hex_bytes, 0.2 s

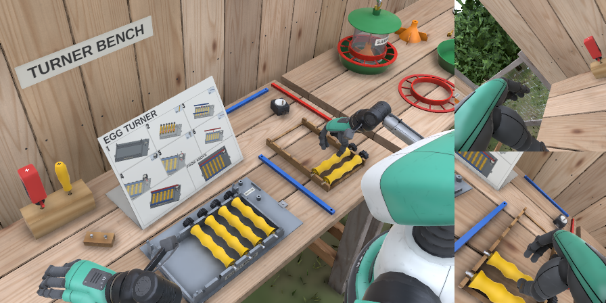R 342 1025 1074, 1 100 -1, -70 1 72, 36, tips 15 21 125, 24 72 126, 6 72 126, -10 40 66, -21 39 60. L -264 802 450, -41 90 14, 85 43 -32, 96, tips 15 12 123, 21 -106 124, 4 -106 125, -13 -107 122, -28 -104 102. Base. Camera 1123, 1 70 72, 100 -1 0

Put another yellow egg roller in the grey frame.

71680094A7E97FF8C1A04800800800800800800800800800800800800800800800800800800800800800000800800800800800800800800800800800800800800800800800800
